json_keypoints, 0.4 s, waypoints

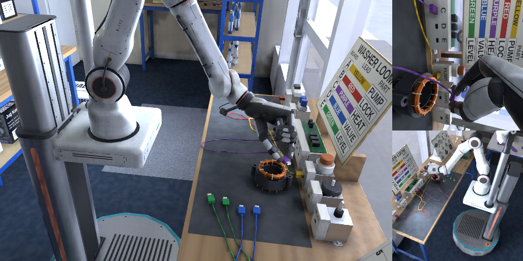R 620 -57 979, 33 -69 -64, 91 40 4, 3, tips 20 49 176, 22 84 178, 9 64 89, -14 61 80, -31 60 72. Base. Camera 433 -894 1555, -9 85 -52, 99 12 3
{"arm": {"points": [580.3, 26.2, 1055.6, 609.7, -61.4, 978.2, 631.2, -51.9, 979.2], "thumb": [20.1, 49.1, 176.2], "index": [22.3, 83.8, 177.7], "middle": [9.3, 64.0, 89.0], "ring": [-14.2, 61.5, 79.6], "little": [-31.2, 59.7, 72.2]}, "base": [0.0, 0.0, 0.000]}

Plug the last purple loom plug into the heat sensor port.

{"arm": {"points": [571.0, -61.5, 1056.9, 638.8, -124.0, 979.5, 651.3, -108.4, 980.5], "thumb": [23.5, 75.0, 167.2], "index": [26.8, 59.3, 168.0], "ring": [-14.4, 61.9, 79.3], "little": [-30.3, 58.9, 72.2]}, "base": [0.2, 0.0, 0.000]}
